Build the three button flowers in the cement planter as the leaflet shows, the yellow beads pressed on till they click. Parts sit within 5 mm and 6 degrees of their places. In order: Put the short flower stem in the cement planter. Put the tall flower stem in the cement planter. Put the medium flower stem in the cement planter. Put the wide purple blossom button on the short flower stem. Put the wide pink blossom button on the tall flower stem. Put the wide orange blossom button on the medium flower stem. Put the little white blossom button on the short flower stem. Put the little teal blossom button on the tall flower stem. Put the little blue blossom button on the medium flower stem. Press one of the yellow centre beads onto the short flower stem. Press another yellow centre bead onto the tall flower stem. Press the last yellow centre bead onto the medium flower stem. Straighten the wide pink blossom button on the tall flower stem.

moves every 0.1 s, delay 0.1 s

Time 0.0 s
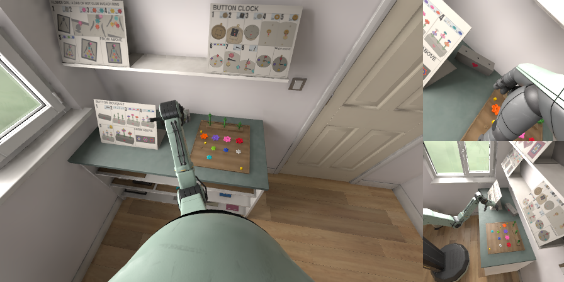C550 R458652398500600500499500600115t519487648i527625649m505626650r484626645e483648304

hold
B500500502
B500500506
B500500512
B500500518
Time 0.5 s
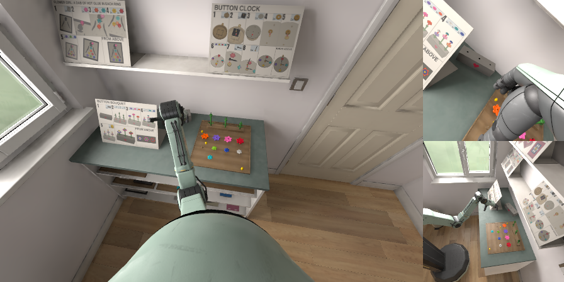C550 R458652398500600500499500600115t519487648i527625649m505626650r484626645e484648304

B500500524
R499500500 B500500530
B500500535
B500500540
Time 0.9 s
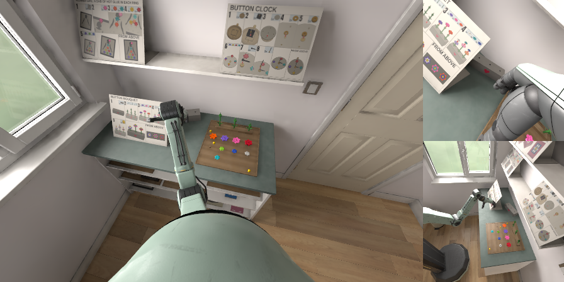C550 R458652398500600500499500600115t519487648i527625649m505626650r484626645e484648304

R499500499 B500500544
B500500549
B500500553
B500500557
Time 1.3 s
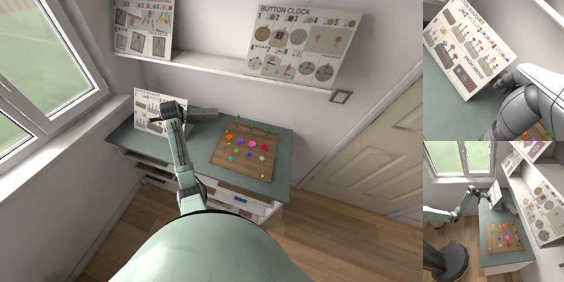C550 R458652398500600500499500600115t519487648i527625649m505626650r484626645e485648304

B500500560
R499499500 B500500562
B500500565
B500500567
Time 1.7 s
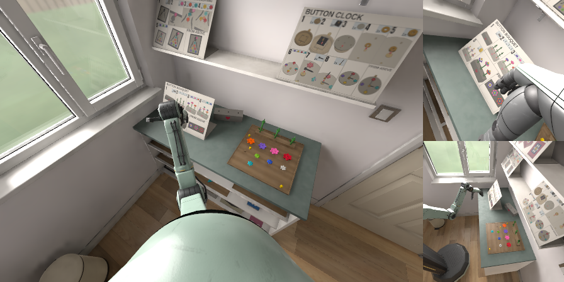C550 R458652398500600500499500600115t519487648i527625649m505626650r484626645e485648304

B500500568
B500500569
B500500570
B500500569
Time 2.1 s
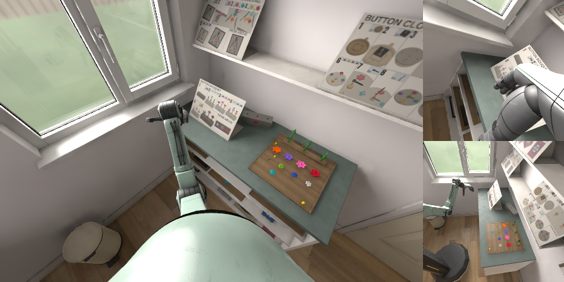C550 R458652398500600500499500600115t519487648i527625649m505626650r484626645e485647304

B500500568
B500500566
B500500565
B500500563
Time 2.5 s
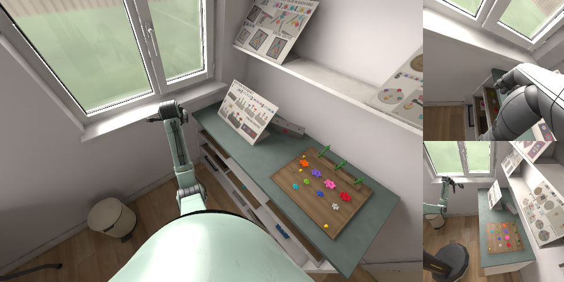C550 R458652398500600500499500600115t519487648i527625649m505626650r484626645e485647304

B500500560
B500500557
B500500553
R501500500 B500500549
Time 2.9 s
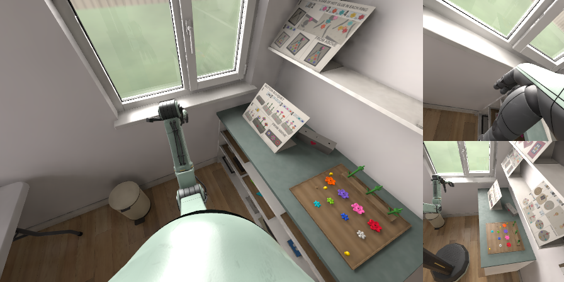C550 R458652398500600500499500600115t519487648i527625649m505626650r484626645e485647304

B500500544
B500500540
B500500535
R501500500 B500500529
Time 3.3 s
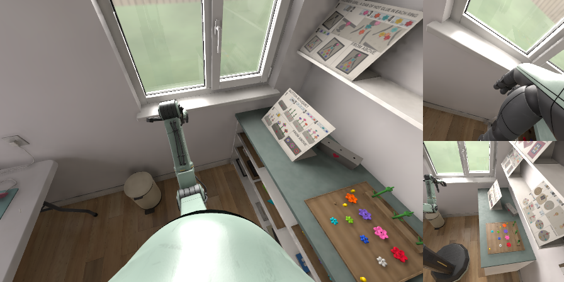C550 R458652398500600500499500600115t519487648i527625649m505626650r484626645e484647304

B500500523
B500500517
R502500500 B500500512
B500500506
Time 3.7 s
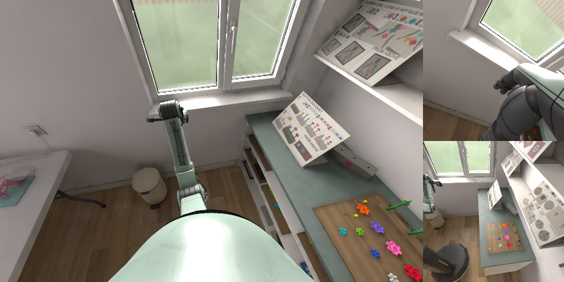C550 R458652398500600500499500600115t519487648i527625649m505626650r484626645e484648304

B501500499
B505500491
R500500501 B511500482
B516500473
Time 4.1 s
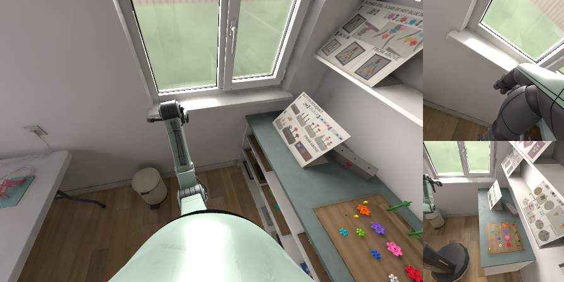C550 R458652399500600500499500600115t519487648i527625649m505626650r484626645e483648304

R501501503 B521499465
R502501501 B525499457
B529499452
R501500500 B532498447
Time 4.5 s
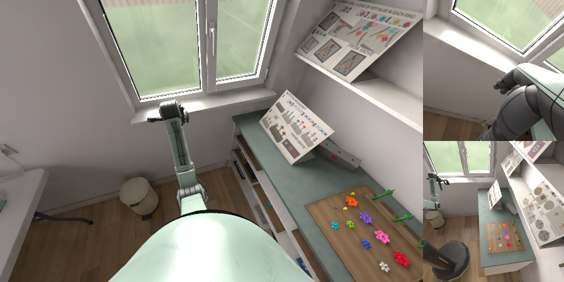C550 R459652398500600500499500600115t519487648i527625649m505626650r484626645e482648302

R501500501 B535498441
B537498439
B538498437
B539498435
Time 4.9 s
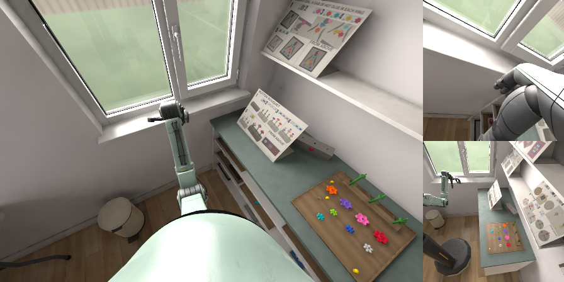C550 R459652398500600500499500600115t519487648i527625649m505626650r484626645e482648301

B540498434
B539498436
B537498439
B534498443
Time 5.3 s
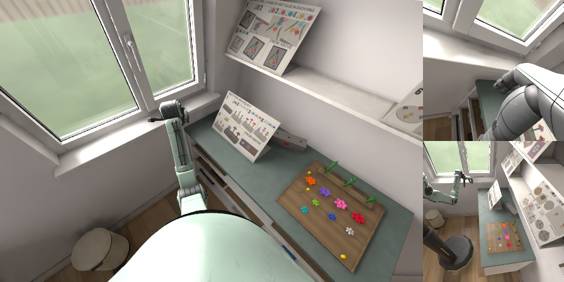C550 R459652398500600500499500600115t519487648i527625649m505626650r484626645e482648301

B531498447
B528498453
B524499461
B520499469
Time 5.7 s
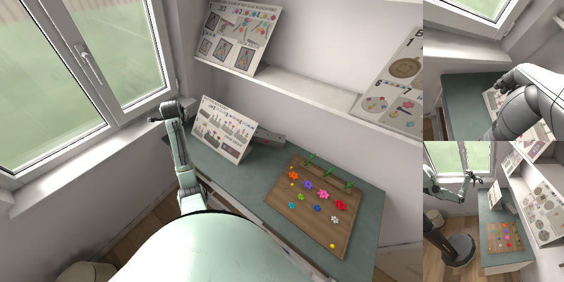C550 R459652398500600500499500600115t519487648i527625649m505626650r484626645e482648302

R499499499 B515499476
R499499498 B510499484
R498499498 B504499493
hold
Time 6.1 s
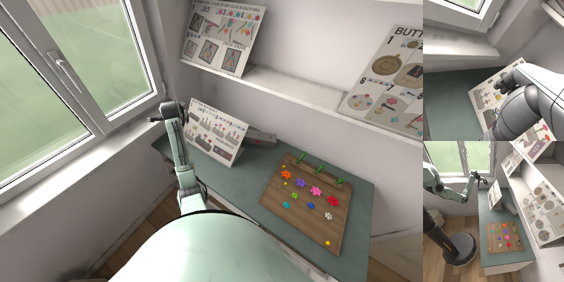C550 R458652398500600500499500600115t519487648i527625649m505626650r484626645e483647303

hold
hold
hold
B500500500
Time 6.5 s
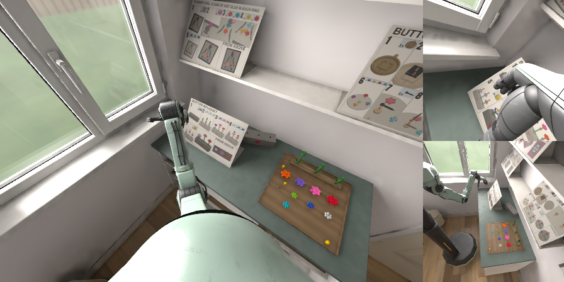C550 R458652398500600500499500600115t519487648i527625649m505626650r484626645e483648304

R500504500e500504500
R500511499e500512500
R500519500e500519500
R500521501e500521500
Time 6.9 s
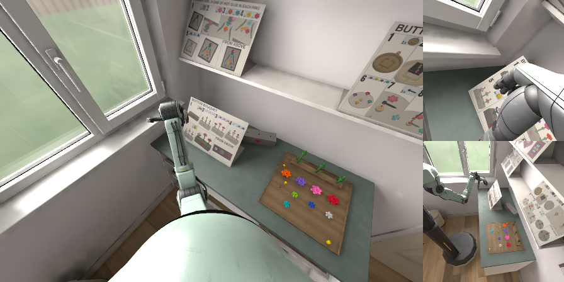C550 R458652398500600500499500600115t519487648i527625649m505626650r484626645e483647304

R500518500e500519501
R500510500e500512501
hold
hold
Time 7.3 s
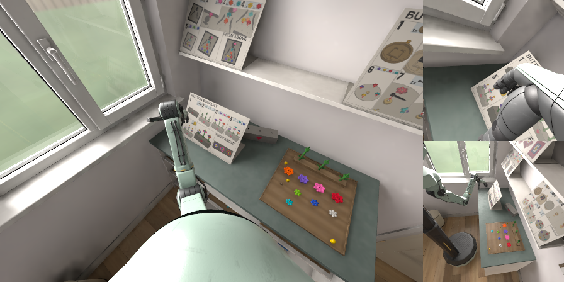C550 R458651398500600500499500600115t519487648i527625649m505626650r484626645e483647304

hold
hold
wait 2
Ri501500500r500490501
Ri502500500m502500500r500456495
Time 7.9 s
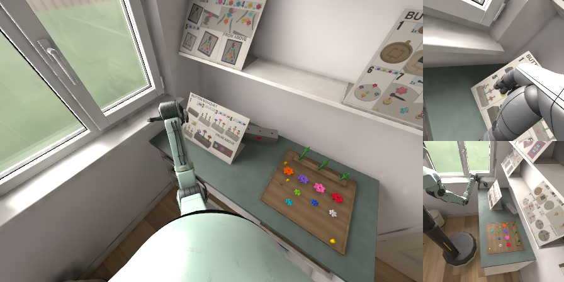C550 R458652398500600500499500600115t519487648i527625649m505626650r484626645e483647304

Ri503500500r502427464
Rm503500500r503439441
Rr503471447
Rm501500500r501495473
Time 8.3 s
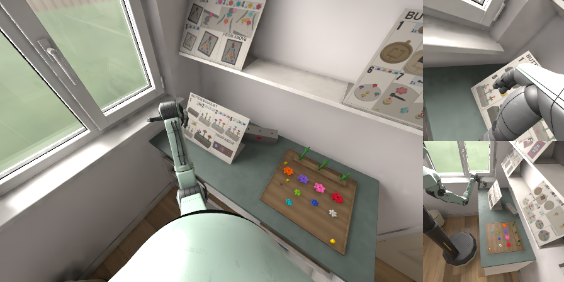C550 R458652398500600500499500600115t519487647i530625649m508626650r486549599e483647304

Rr500500490
Rr500500495
R504500498t500503501i500494501m500497500
R512500495500501500500t500507501i500491501m500493500
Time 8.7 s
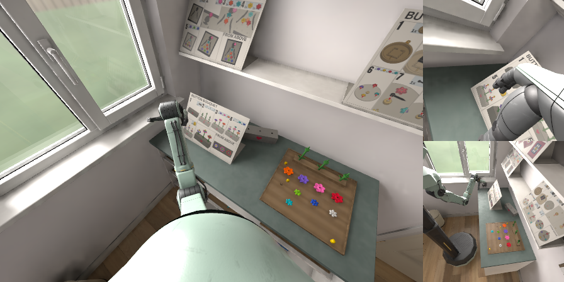C550 R458652398500600500499500600115t519487647i530625649m508626650r487548581e483647304

R524501491500502500500t500510501i500489500m500490500r500500499
R535502487500504500500t500510500i500490500m500489500
R544503483500505500500t500510500i500490500m500489500
R549504481500505500500t500510500i500490500m500490500
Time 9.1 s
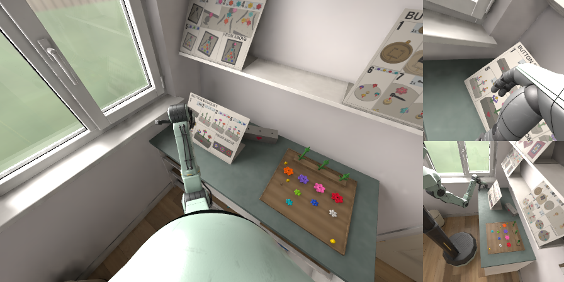C550 R470652394500600501504500600094t520499649i530610650m508613650r487548580e488650301

R552504481499506500500t500511500i500489500m500490500
R552504482499507500500t500511500i500489500m500489500
R552503482499508499500t500511500i500489500m500489500
R552503482499508499500t500510500i500489500m500489500
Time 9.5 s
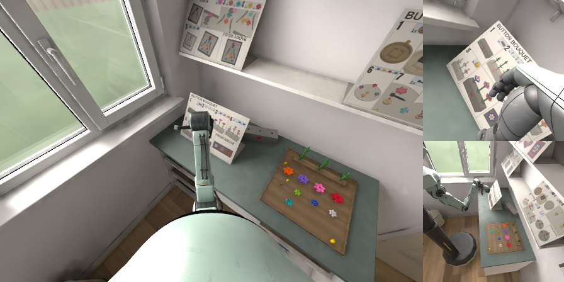C550 R493654386499600501513499599067t520512649i530596650m508600650r487548580e497656294

R552503483499508499500t500510500i500489500m500489500
R553504483499509500500t500509500i500495500m500489500
R554503483500510500500t500509500i500495500m500495500
R553503484500510499500t500504500i500496500m500495500
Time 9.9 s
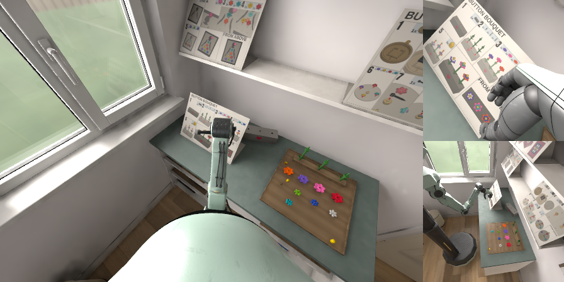C550 R516655378499600500526500596042t520524649i530585650m508586650r487548580e506659288

R553503485500510499500t500503500
R554503486499510499500m500498500
R554502487499510499500t501511498i500495499m500495499r500500498
R554502487500510499500t500503500i501500500m500499500r500501500
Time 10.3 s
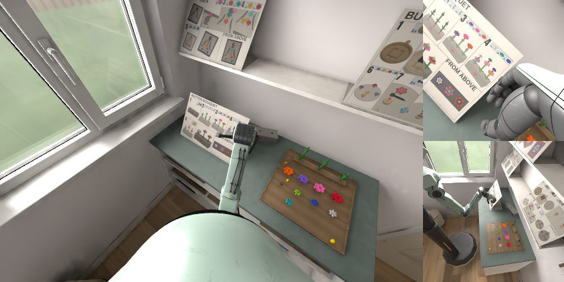C550 R540656371499600500541500591034t520528649i530581650m508583650r487548580e513660284

R554503488500511499500r500500501
R553503489500511499500r500500501
R554502489500511499500i500501500
R555502490500511499500
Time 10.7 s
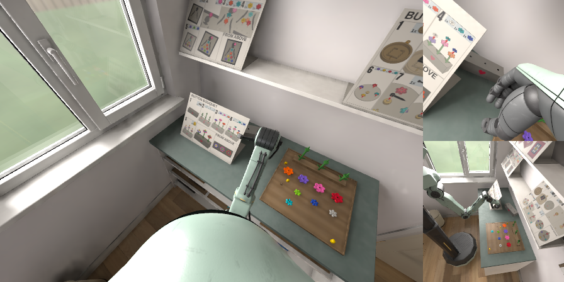C550 R564658366499600500555500584031t520531649i531581650m508581650r487548580e521659283

R555502491500510499500
R554503491500510499500
R554503491500511499500
R554503491500511499500
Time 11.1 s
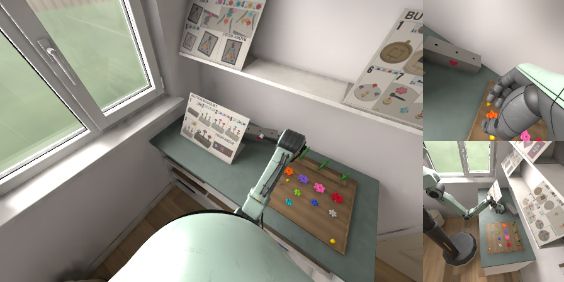C550 R588659362499600500567501574031t520531649i531581650m508582650r487548580e530656283

R555503492500510499500
R555504492500510499500
R555505492500510499500
R554505492500509499500
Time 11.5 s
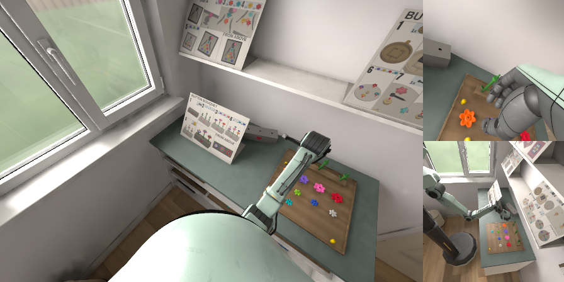C550 R612661358499600500578501563031t520531649i531581650m508582650r487548580e540652285

R554505492500509499500
R554505492500509498500
R554505493501508498500
R554505493501508498500
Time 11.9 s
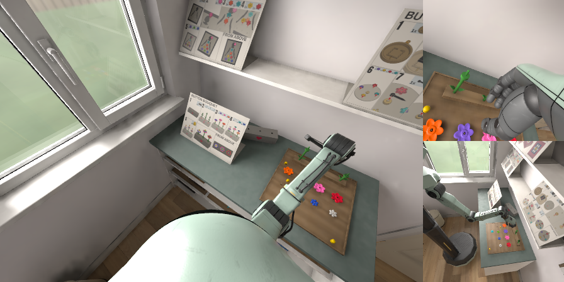C550 R636663354499600499585501552031t520531649i531582650m508582650r487548580e552645286

R554506492500508499500
R554506492500507499500
R552505493501506498500
R547505494501505498500
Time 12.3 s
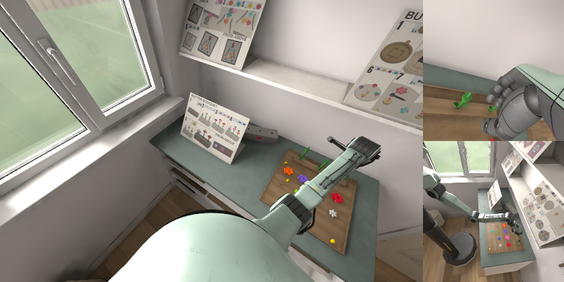C550 R660666350498600499591502542031t520531649i531582650m508582650r487548580e565634288

R539504495500504498500
R528503497
R517502498501501498500
R507500501501501499500
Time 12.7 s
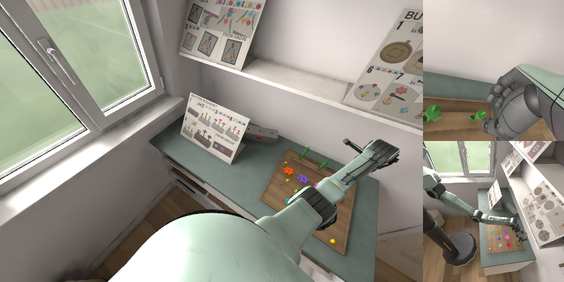C550 R676668347499600499593501538031t520531649i531582650m508582650r487548580e575621289

hold
hold
hold
hold
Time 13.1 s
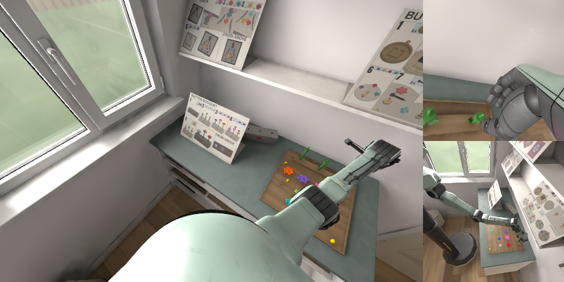C550 R677668347500600500593500537031t520531649i531582650m508582650r487548580e577620289

R502508501500499500500
R504517502500498500500
R504525502500498499500
R502530501500498499500
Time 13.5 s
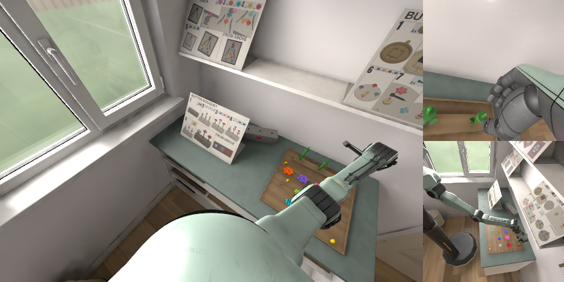C550 R678673348500600500592500539031t520531649i531582650m508582650r487548580e577619289

R500528500
R500519499
R500510499
hold
